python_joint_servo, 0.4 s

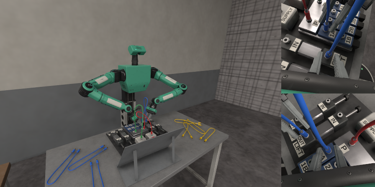R joints 80 59 -124 125 -138 22 -157, 431 -163 82, 25 58 -78, 92 -40 -1, 28. L joints 65 28 -105 118 -141 42 -152, 398 -71 84, 13 -62 -77, -98 -20 0, 28. Torso joints 789. Base. Camera 1347 -788 706, -79 53 -29, 56 83 1
right.servo_j([1.401, 1.027, -2.168, 2.181, -2.416, 0.389, -2.732])
right.gripper.move(0.028)
left.servo_j([1.134, 0.486, -1.839, 2.068, -2.460, 0.731, -2.651])
left.gripper.move(0.028)
torso.move(0.789)
base.move(0.000, 0.000, 0.000)

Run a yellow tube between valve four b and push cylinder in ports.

right.servo_j([1.418, 1.039, -2.179, 2.192, -2.402, 0.388, -2.744])
left.servo_j([1.265, 0.565, -1.821, 2.216, -2.354, 0.778, -2.633])
